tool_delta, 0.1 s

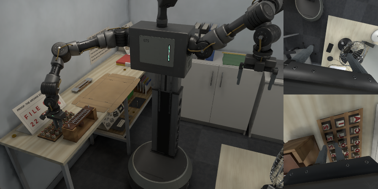R -542 929 1133, 0 100 1, -93 0 37, 25. L 464 474 845, 0 100 0, 91 0 -41, 110. Base. Camera 976, -1 52 85, 100 2 0

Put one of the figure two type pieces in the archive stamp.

R502499513500500500500 L500500500 B500500500
